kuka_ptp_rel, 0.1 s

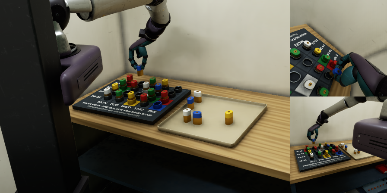R joints 38 89 54 50 -23 54 -86, 678 -68 113, 0 0 -100, 35 94 0, 14, tips 14 32 124, 23 62 125, 6 62 125, -10 43 56, -22 42 51. Torso joints 913. Camera -842 -457 629, 90 22 -39, 20 -98 -9

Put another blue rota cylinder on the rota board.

PTP_REL {A1 -0.16, A2 0.27, A3 -0.03, A4 -0.34, A5 0.01, A6 0.01, A7 -0.15}
GRIP(0.0)
